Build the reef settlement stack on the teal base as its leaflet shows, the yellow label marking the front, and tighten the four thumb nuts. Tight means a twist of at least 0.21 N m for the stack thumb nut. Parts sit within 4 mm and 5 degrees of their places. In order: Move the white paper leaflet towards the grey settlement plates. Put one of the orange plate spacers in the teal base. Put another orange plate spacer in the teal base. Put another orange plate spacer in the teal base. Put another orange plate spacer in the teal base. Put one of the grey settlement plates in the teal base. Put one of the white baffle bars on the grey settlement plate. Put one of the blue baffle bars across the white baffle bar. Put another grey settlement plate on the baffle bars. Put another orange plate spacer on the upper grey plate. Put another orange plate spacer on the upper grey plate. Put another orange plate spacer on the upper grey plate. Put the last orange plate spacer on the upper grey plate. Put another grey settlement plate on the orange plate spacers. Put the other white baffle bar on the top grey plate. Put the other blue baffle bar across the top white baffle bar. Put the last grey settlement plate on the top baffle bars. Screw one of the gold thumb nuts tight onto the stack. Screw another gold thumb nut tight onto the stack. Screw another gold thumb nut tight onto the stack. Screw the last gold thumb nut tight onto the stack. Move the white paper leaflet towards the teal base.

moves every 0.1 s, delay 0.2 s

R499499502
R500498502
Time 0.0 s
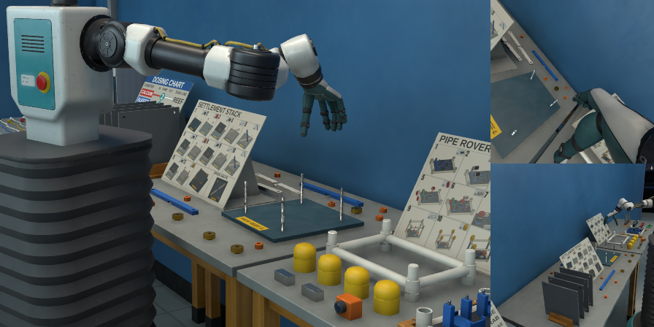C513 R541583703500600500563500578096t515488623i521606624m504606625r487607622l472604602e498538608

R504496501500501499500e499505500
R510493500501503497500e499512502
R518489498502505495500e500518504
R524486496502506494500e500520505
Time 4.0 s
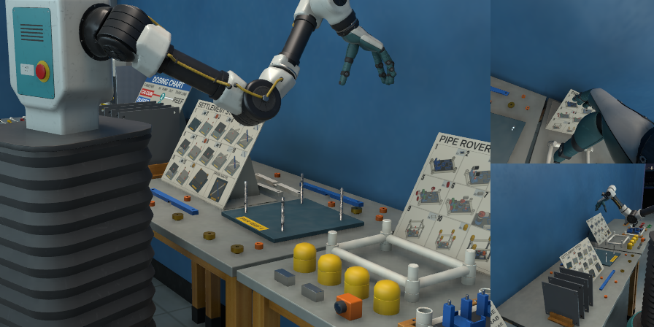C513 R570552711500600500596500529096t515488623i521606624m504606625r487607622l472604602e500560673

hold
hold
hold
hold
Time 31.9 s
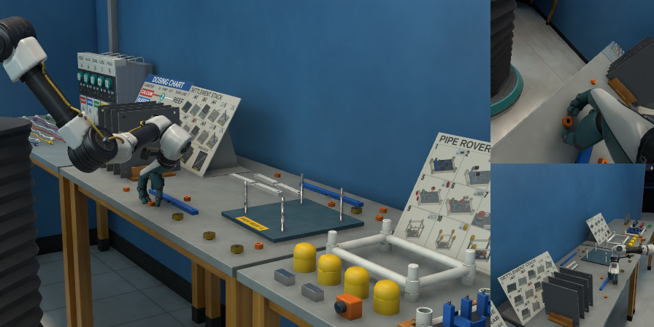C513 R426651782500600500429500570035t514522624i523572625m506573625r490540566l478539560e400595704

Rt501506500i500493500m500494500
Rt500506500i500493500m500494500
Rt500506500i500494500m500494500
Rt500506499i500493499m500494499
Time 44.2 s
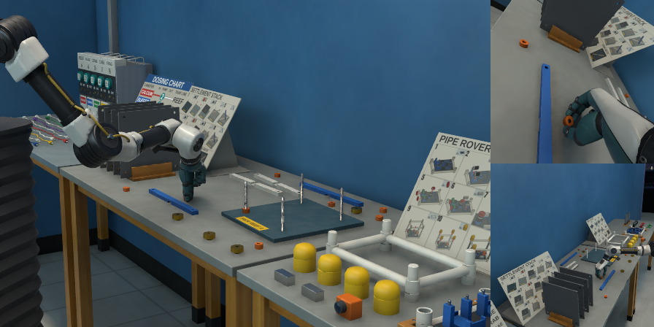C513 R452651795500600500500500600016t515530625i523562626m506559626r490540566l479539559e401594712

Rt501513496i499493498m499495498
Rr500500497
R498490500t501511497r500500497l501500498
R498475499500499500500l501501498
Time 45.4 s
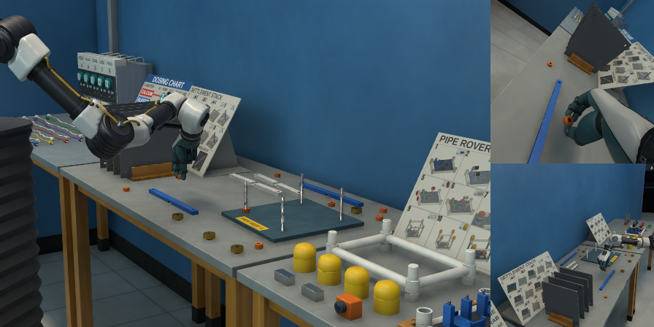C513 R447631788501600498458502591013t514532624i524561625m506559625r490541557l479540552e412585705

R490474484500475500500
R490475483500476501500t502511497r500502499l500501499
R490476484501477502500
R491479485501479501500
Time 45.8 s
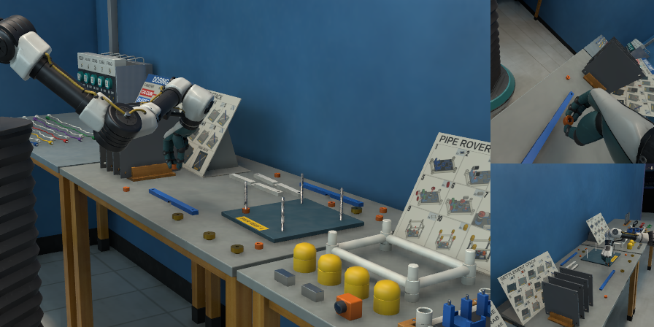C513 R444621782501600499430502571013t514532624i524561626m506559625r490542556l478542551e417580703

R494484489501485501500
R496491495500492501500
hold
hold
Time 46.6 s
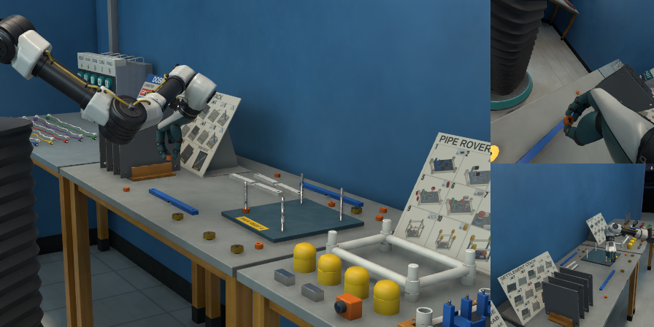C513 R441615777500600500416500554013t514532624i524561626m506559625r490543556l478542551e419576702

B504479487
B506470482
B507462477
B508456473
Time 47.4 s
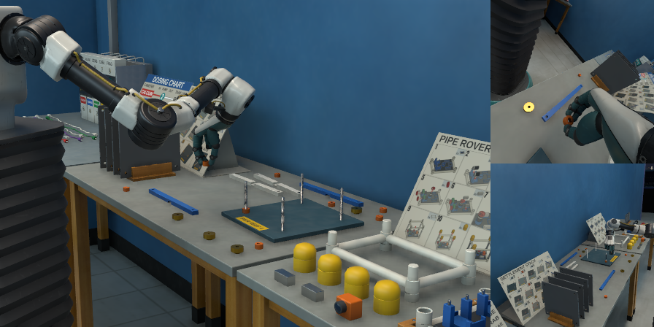C513 R476615753500600500423500564013t514532624i524561626m506559625r490543556l478542551e444576681

B509445466
B509446467
B509450469
B508457473
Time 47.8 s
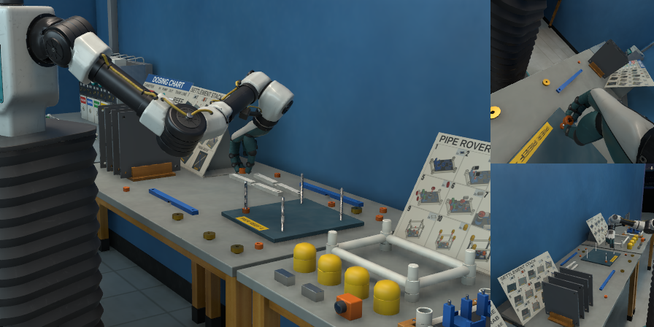C513 R501615730500600500430500572013t514532624i524561626m506559625r490543556l478542551e463576662

B507463476
B505470481
B504478487
B503487492
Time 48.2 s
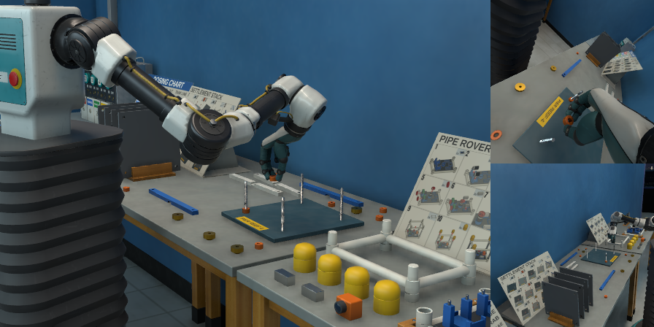C513 R518615712499600500436500576013t514532624i524561626m506559625r490543556l478542551e474576647

hold
hold
hold
hold
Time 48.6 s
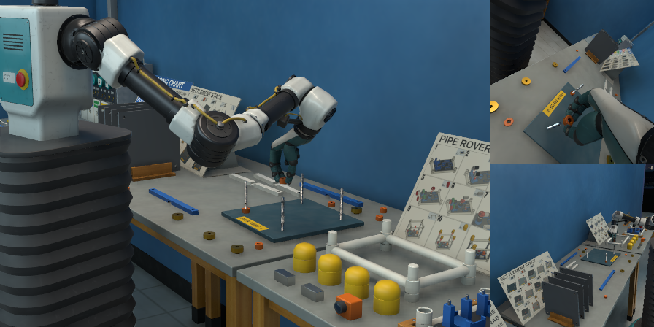C513 R521615708500600500437500577013t514532624i524561626m506559625r490543556l478542551e476577644

hold
hold
hold
hold
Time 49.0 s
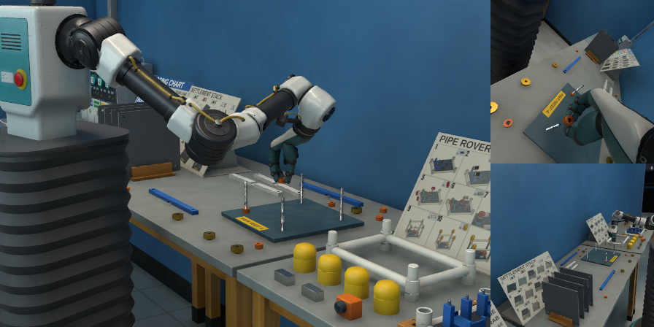C513 R520615708500600500437500577013t514532624i524561626m506559625r490543556l478542551e476576644

R497505502
R497512503
R497510503500501500500
hold
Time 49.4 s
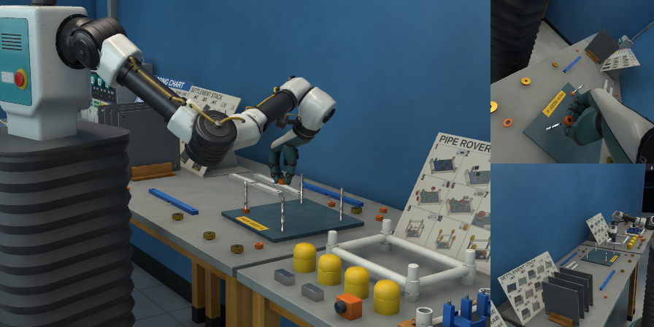C513 R520617709500600500437500577013t514532624i524561626m506559625r490543556l478542551e476577644

R499498500500500499500
hold
hold
R500507500
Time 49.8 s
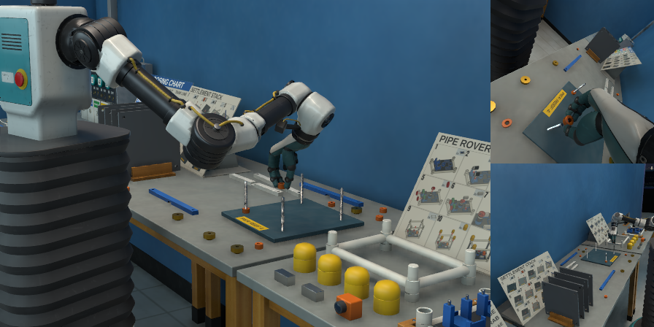C513 R520619709500600500437500578013t514532624i524561626m506559625r490543556l478542551e475578645

R501515500
R501516500
R500512501
R499514501
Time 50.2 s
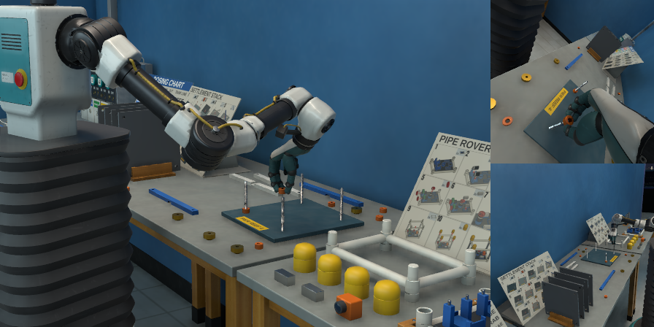C513 R520623709500600500437500578013t514532624i524561626m506559625r490543556l478542551e474580646

R498519500
R498529500
R499537500t501510497i499492497
R499540500
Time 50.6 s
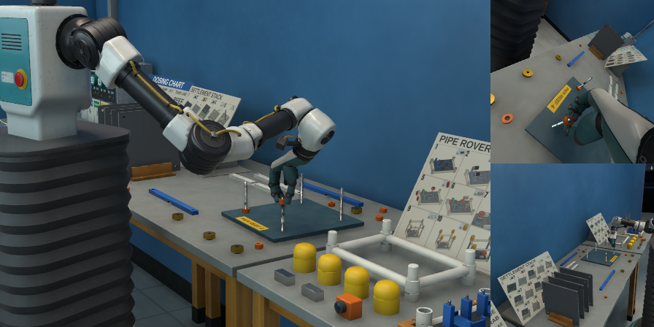C513 R521632709500600500437500578013t514532624i524561626m506559625r490543556l478542551e472584650

R499534500t500508498i499494498m500498499
R499521500t500503500i499498500m500499500
R499508500t501499500i500502500m500501500
R499500500t501497500i500504500m500503500
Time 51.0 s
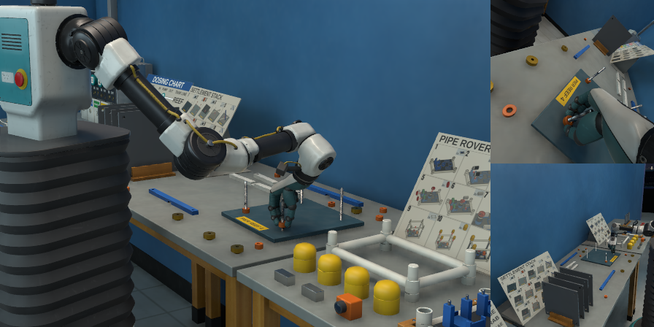C513 R521646709500600500437500578013t514532624i524561625m506559625r490543556l478542551e470588655

Rt500495500i500505500m500505500
Rt500492500i500508500m500511500r500498504l500498504
Rt500495500i500505500m500508500r500499504l500499503
Rr500498507l501498506
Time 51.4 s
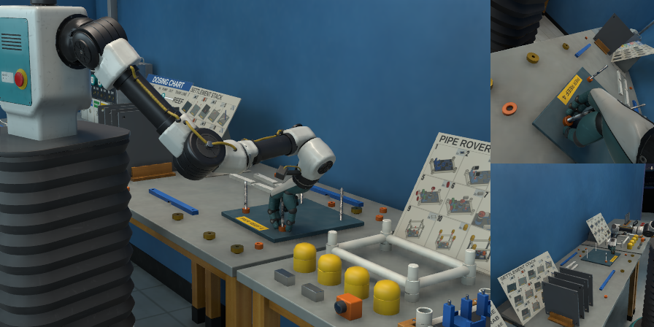C513 R521647709500600500437500578025t514526625i524567626m506565625r490542556l478542551e469588656

R499497500t501500500l500500503
R499486500m501500500r500500504l500500503
R499471500r500500502l500500502
R499454500r500500502
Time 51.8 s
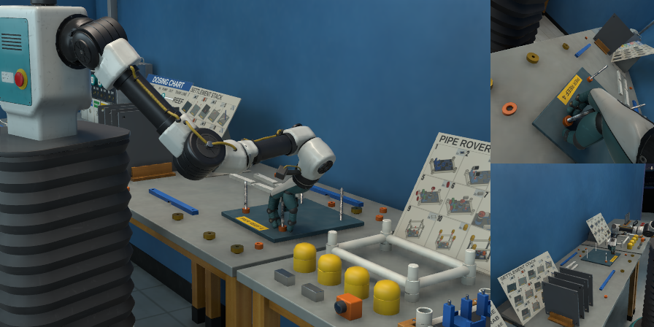C513 R521645709500600500437500578031t515524624i524570625m506570625r490541563l478540557e469588655

R498444500t500498500i500503500m500503500
R492447496500496501500r500500502l501500501
R484459491500492501500t500498500
R476485482500486501500l500499501
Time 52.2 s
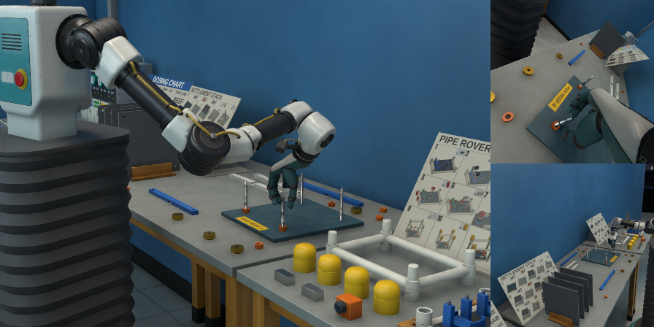C513 R520626709501600500436500576034t515523624i524572625m507572625r490541565l478540558e473581647

R470510473500481501500l500499501
R471529464500481501500
R476537460500483500500
R483534463500487500500
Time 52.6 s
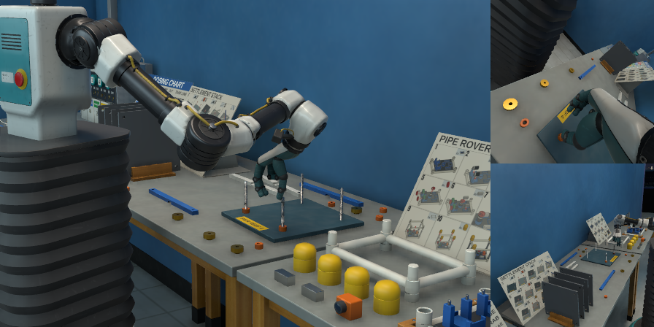C513 R509627699500600500420500560036t515522624i524573625m506572625r490541566l479539560e471578635

R487527470500490500500
R493515481500494500500
R497505493
R499500500
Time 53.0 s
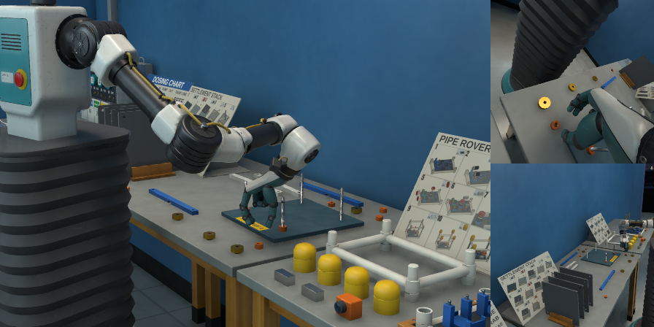C513 R504639686500600500412500547036t515522624i524573625m506572625r490541566l479539560e468576628

hold
hold
R499511501
R499523500
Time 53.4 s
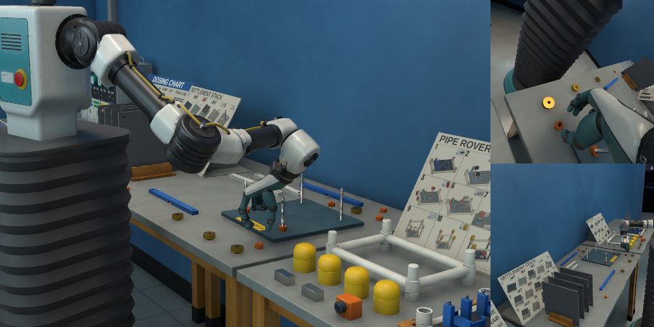C513 R504639686500600500412500547036t515522624i524573625m506572625r490541566l479539560e467577628

R499528501
R500524501
R499515501
R499505500
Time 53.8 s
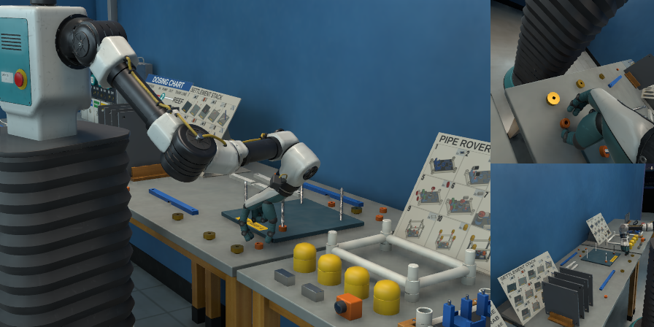C513 R504648686500600500412500547036t515522624i524573625m506572625r490541566l479539560e465582632

hold
hold
Rt500505500i500495500m500495500
hold
Rt500505500i500494500
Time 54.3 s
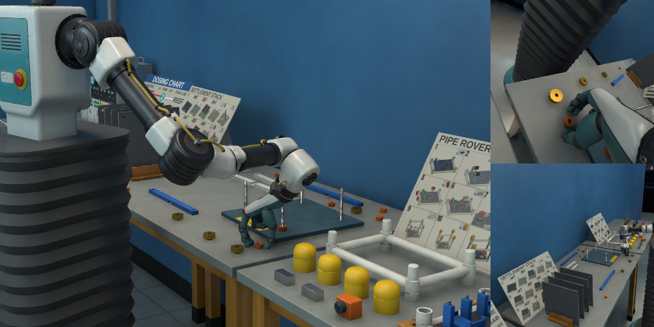C513 R504651686500600500412500547034t515522624i524572626m506572625r490541566l479539560e464585635

Rt500505500i500494500m500495500
Rt500505500i500494500
Rt500505500i500494500m500495500
Rt500506500i500494500m500495500
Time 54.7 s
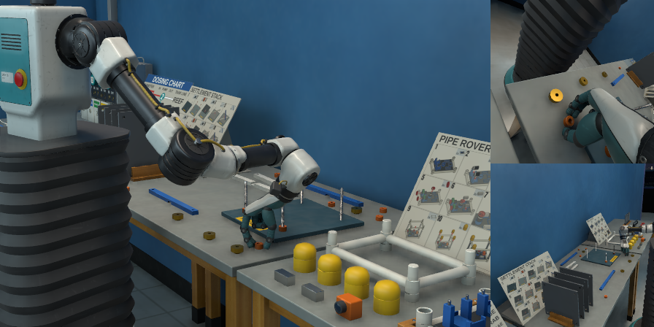C513 R504651686500600500412500547022t515527625i524564626m506565625r490541566l479539560e464585635

Rt500506500i500494500m500495500
Rt500507499i500494499m500495500
Rt500504499i499498499m500499500
Rt501509498i499497499m500498499r500500499l500500499
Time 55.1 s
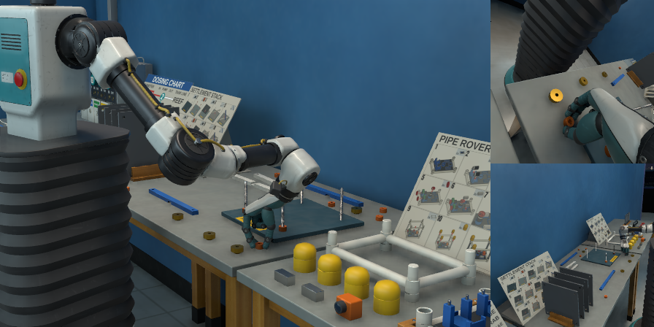C513 R504651686500600500412500547015t515529625i525558626m506560626r490541566l479539560e464585635

Rt501514496i498495498m500497498r500500497l501500497
Rt501515496i499494498m499495498
Rm499495498r500500497l501501497
R500492501499501500500t501514496i499492498m500494498r500500497l501500497
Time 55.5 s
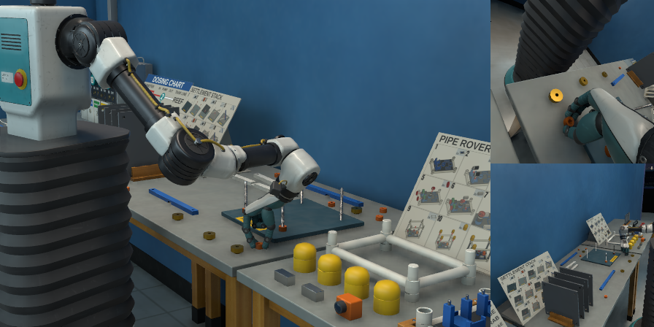C513 R504651686500600500412500547013t515531625i524559626m506560625r490540564l479539557e464585635

R502478501499503500500r500500497l500500498
R510471499498509499500r500500497l500500498
R519476497496516498500
R525485497495522498500m499494497r500500497l500501498
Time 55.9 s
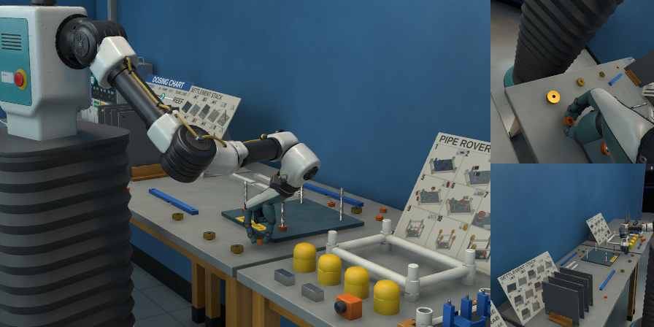C513 R505646686501600499413501550013t515531625i525558626m507560626r490540561l479539555e465583633

R528490498495524497500
R528492500495524496500
R526492502496524496500r500501498l500501498
R525491505497524495500
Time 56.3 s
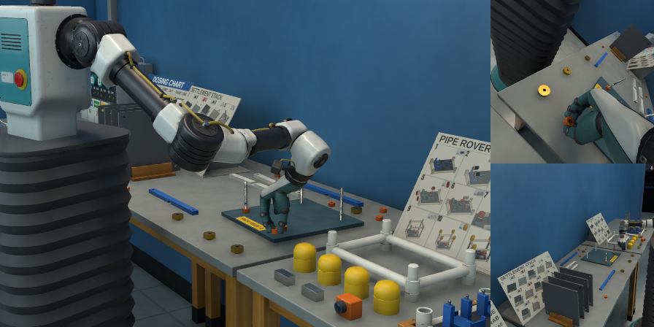C513 R516641684503600491432508573013t515531625i525558626m506560625r490540558l479540553e469576629

R525491507497524495500
R524492511497524495500r499501499l500501500
R522492514498523495500
R521490518499523494500
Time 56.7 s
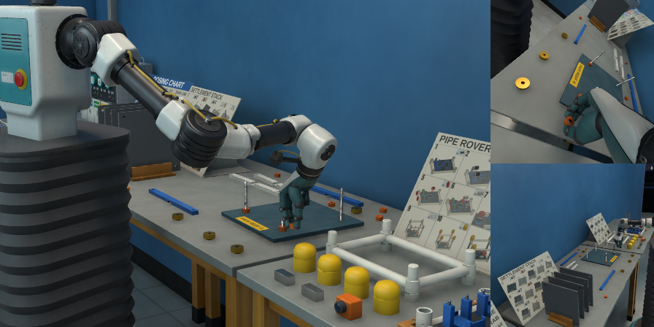C513 R528637686504599484465516592013t515531625i525558626m506560625r490541556l478541551e471574630

R520488521501524494500
R518487524502524495500
R518486525502524495500
R517485527503524496500
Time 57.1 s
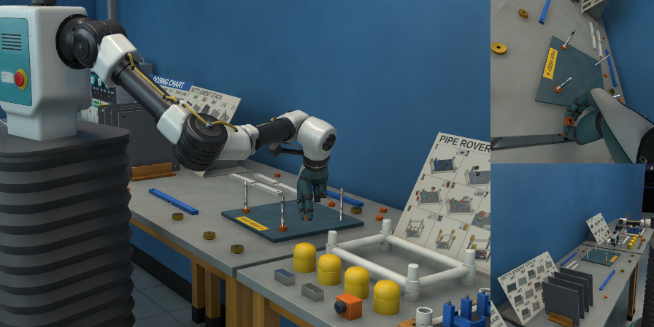C513 R537633694505598483499517599013t515531625i525558626m506560625r490542556l478542551e471578635

R517483529503524497500
R517482530504524498500
R517482530504524499500
R517482530504524499500
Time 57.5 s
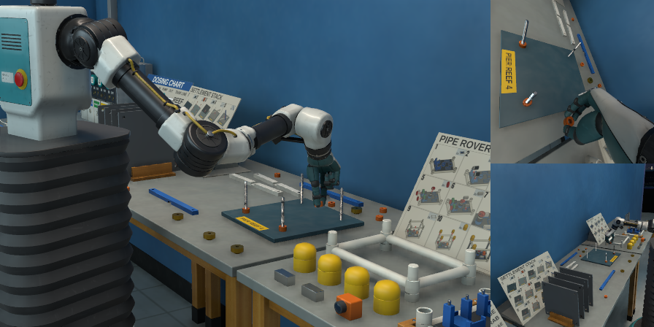C513 R544627706504599486533512594013t515531625i525558626m506560625r490542556l478542551e471583645

R517483529504524500500
R517484529504524500500
R517485528504524499500i497492497r500501500
R517486528504524499500
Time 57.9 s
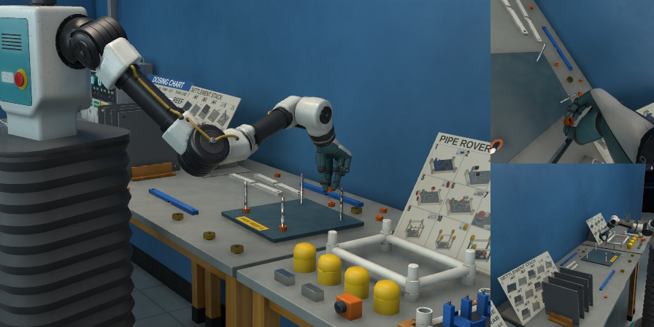C513 R551622716500600491560508580013t515531625i525558626m506560625r490542556l478542551e471586657

R516487527504524498500
R515492525504522498500
R512502521503518498500
R507507514502512498500
